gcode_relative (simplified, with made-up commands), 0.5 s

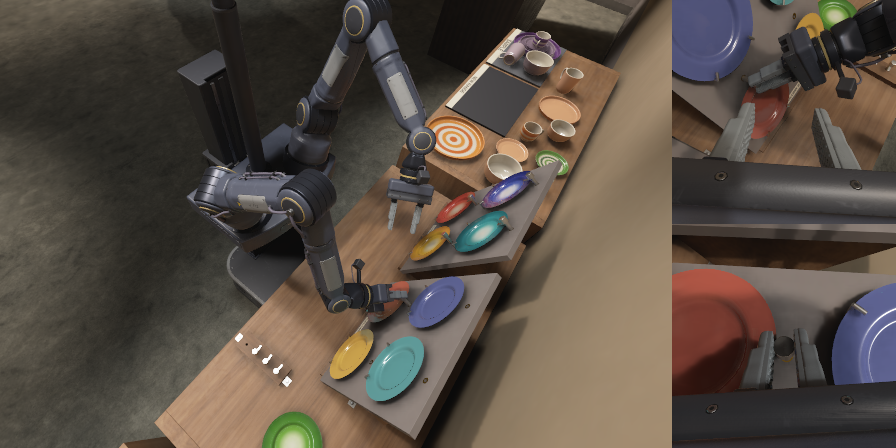R 595 -50 231, 59 68 -43, 43 18 88, 17. L 496 35 410, 35 -62 -70, -87 -49 1, 50. Base. Camera 589 -441 1147, -27 43 -86, 78 62 6

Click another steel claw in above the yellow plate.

T1 G91 G1 X-12.5 Y-10.3 Z8.1 A0.0 B0.0 C0.0 S43.6
T2 G91 G1 X-0.3 Y0.1 Z0.2
